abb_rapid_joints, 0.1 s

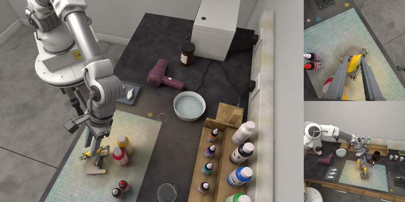R joints -23 41 -20 86 -20 54 -81, 585 -18 146, 9 -48 -87, -98 -19 0, 27. Torso joints 309. Camera 862 87 735, -49 21 -84, 45 89 -4
MoveAbsJ [-23.4,41.0,-19.9,86.5,-20.0,54.4,-81.0], vmax, fine, tool0;
g_MoveTo 26.8;
Set_torso [309.3];

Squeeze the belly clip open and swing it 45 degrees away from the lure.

MoveAbsJ [-27.0,44.3,-20.3,81.4,-18.2,62.8,-74.1], vmax, fine, tool0;
g_MoveTo 21.8;
